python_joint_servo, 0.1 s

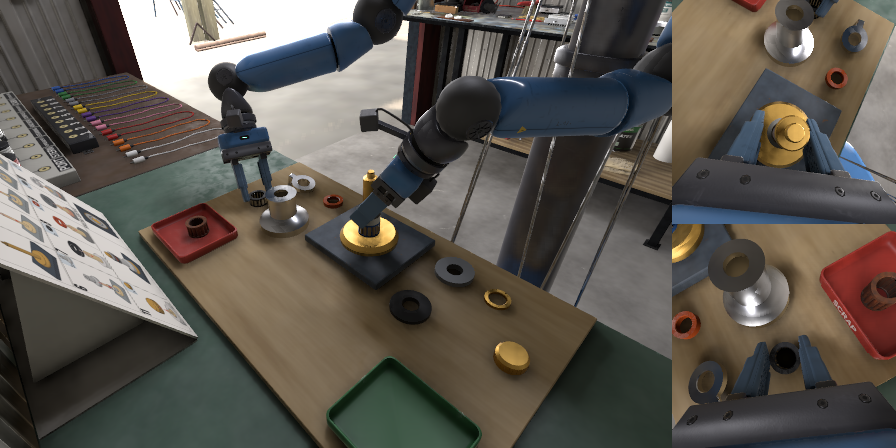R joints 29 27 52 35 -86 77, 567 -336 36, 19 54 -82, 94 -34 0, 37. L joints -27 11 86 24 -71 134, 505 -93 87, 20 -53 -82, -94 -35 0, 48. Torso joints 806. Base. Camera 886 257 441, -53 -60 -60, -73 68 -3
right.servo_j([0.498, 0.479, 0.905, 0.603, -1.505, 1.341])
right.gripper.move(0.037)
left.servo_j([-0.463, 0.192, 1.494, 0.422, -1.245, 2.340])
left.gripper.move(0.048)
torso.move(0.806)
base.move(0.000, 0.000, 0.000)

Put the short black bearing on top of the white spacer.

right.servo_j([0.498, 0.480, 0.901, 0.603, -1.503, 1.339])
right.gripper.move(0.026)
left.servo_j([-0.464, 0.192, 1.493, 0.422, -1.245, 2.340])
